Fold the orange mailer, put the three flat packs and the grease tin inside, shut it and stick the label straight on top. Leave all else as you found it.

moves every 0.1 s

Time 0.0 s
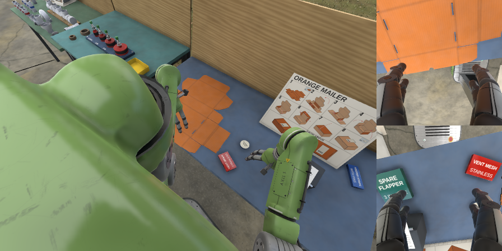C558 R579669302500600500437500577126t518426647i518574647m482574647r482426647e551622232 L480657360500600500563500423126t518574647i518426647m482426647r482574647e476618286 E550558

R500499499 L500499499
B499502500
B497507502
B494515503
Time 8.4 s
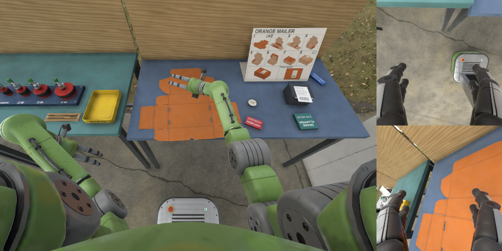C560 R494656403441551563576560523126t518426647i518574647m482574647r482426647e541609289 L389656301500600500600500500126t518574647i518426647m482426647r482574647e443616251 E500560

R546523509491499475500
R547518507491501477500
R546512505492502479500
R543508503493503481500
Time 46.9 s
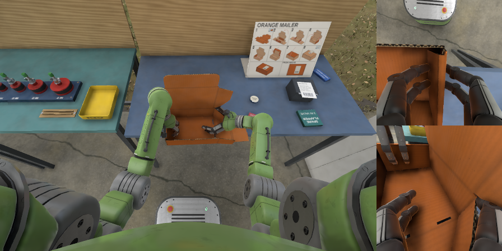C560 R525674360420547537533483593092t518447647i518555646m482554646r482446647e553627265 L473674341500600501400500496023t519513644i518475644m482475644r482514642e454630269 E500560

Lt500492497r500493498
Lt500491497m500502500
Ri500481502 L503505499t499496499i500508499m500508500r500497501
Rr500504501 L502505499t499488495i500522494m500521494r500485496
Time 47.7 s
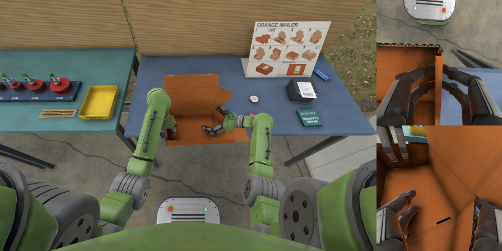C560 R525674359420547537534484593091t518447647i518554646m482553646r482445647e553627265 L472675341500600501400500496004t519508642i518489641m482489641r482508641e454630268 E500560

Ri500481501r500506500
Rr500507500
L500503500
Rm500492500r500507501
Rr500507501
Rr500508501
hold
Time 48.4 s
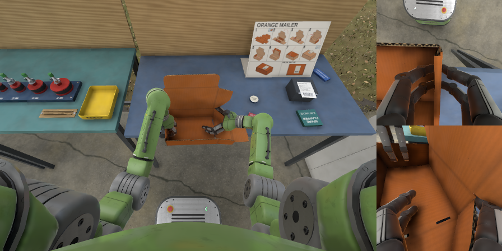C560 R525674359420547537533483593090t518447647i518552646m482553647r482445646e553627265 L471675341500600501400500496004t519507642i518488642m482488642r482507641e454630268 E500560

L500503500499500502500
Rr500509502 L501503500499500507500
Ri500483502 L502502500499500510500
L502502500499500512500m500516492r500478487
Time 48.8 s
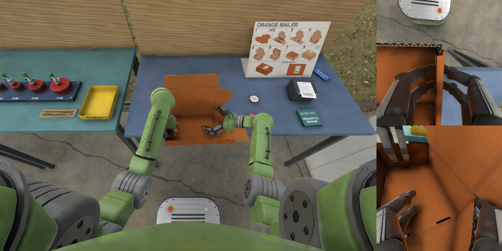C560 R525674359420547537533483593090t518447647i518552646m482553647r482446646e553627265 L471675341492600500400492497004t519508643i518488642m482488642r482508641e455630270 E500560

L502502500500499512500
Rr500509502 L502502500500499512500
Rr500510502 L502502500499500510500i500514495m500515494
hold
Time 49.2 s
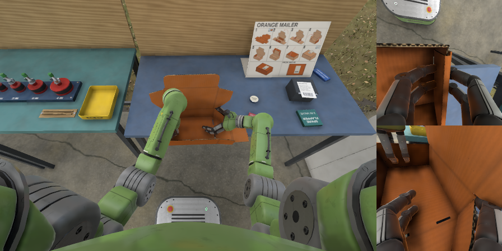C560 R525674359420547537533484593090t518447647i518553646m482553647r482446647e553627265 L471675341476597500403476496004t519508643i518489641m482489641r482508642e458629272 E500560

Rr500510501 Lt500484491r500476485
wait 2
Rm500493501 Lt500491495i500507497m500508497r500486492
Rr500511501 L500501500t500499500i500501500m500501500r500498500
Lt500501500i500499500m500499500r500501500
Rm500493500 L500500500t500501500r500501500
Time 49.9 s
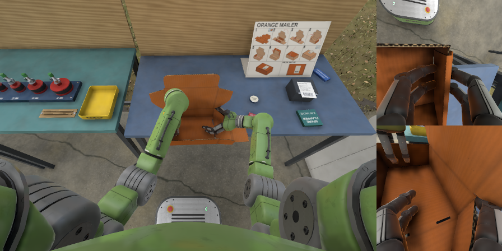C560 R525674359420547536533484593091t518447647i518553646m482553647r482446647e553627265 L472675341475597500403475496007t519510644i518488641m482488641r482511643e459628272 E500560

Lt500501499i500498500m500498500r500501499
L499496501500500499500t500501499i500497500m500497500r500501499
R498515492505498495500 L498480504501500490500t500512501i500488503m500488503r500510501
Ri500483501r500512500 L498463507501500480500t500518502i500483504m500483504r500518503
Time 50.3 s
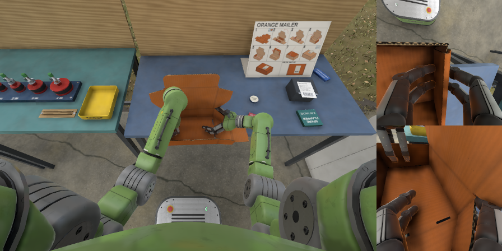C560 R525674359420547537533484593090t518447647i518553647m482553647r482446647e553627265 L472671342480598500402480496016t519515644i518483642m482483642r482514643e458627272 E500560

L500459507501500474500t500515502i500486504m500486504r500515503
L504464508500500472500i500493502m500493502
Re497506492 L510475509500501469500i500498501m500498501r500504501e486484502
Rr500513501 L515486509501501468500t500501501
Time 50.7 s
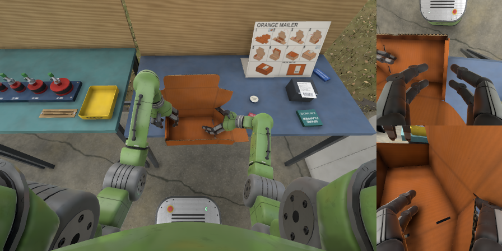C560 R525674359420547537533483593090t518447647i518553646m482553647r482446646e553627265 L475657346521598501402521497044t519530646i518470646m482470646r482529646e452620273 E500560

L515495507501500471500
L512501506501500476500i500499500
L507509504501500485500m500499501
Rr500514502 L503516501
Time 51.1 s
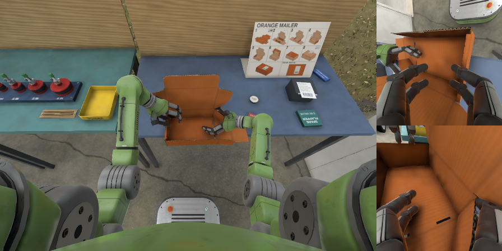C560 R525675359420547537533483593090t518447647i518553646m482553647r482446646e553628265 L481657348553585502415553498045t519530647i518470646m482470646r482530646e448622273 E500560

L502518499
Ri500483502 L501517499r500503501
L501515498r500507502
Ri500483502r500514501 Lt500502500r500511503
